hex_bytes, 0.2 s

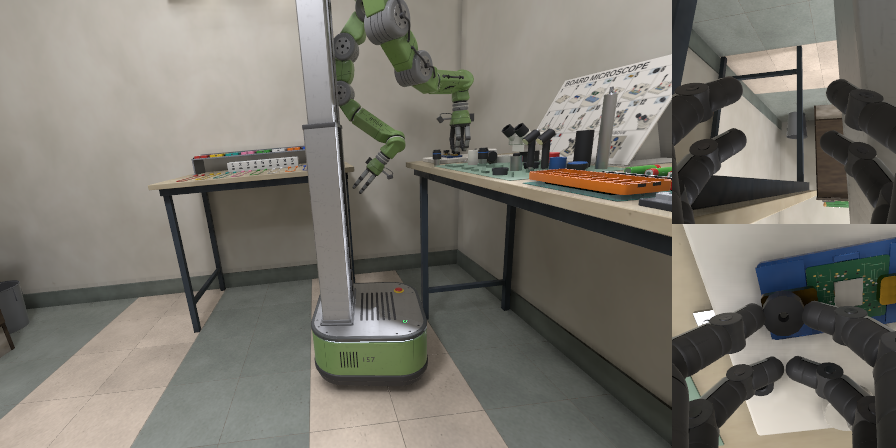R 503 73 1316, 0 100 0, 7 0 100, 21, tips 18 -18 146, 18 19 146, -18 8 143, -18 -8 143. L 89 210 1411, -66 74 14, -20 0 -98, 49, tips 18 33 147, 18 -33 146, -18 -33 146, -18 33 146. Base. Camera 943, -2 26 97, 100 8 0

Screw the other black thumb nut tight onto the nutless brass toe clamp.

81779F801805806DA5F4080080080080081280A8008008008008008008008008008008008009AE800800800800800800800800800800800800800800800
